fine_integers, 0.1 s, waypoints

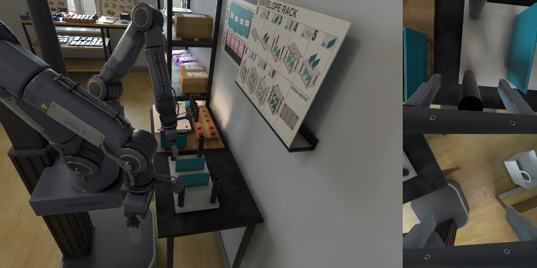R 218 -384 237, 0 0 -100, -28 -96 0, 110. L 342 45 104, 17 0 -99, 2 -100 0, 89. Base. Camera 250 -751 772, 21 78 -59, 98 -19 9
21819,-38431,23745,-31091,4440,-13,11000,34153,4473,10361,31294,287,2682,8929,0,0,0

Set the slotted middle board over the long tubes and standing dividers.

22982,-30503,23158,-31078,3446,35,11000,34179,4438,12014,31349,273,2723,11000,34,-31,7
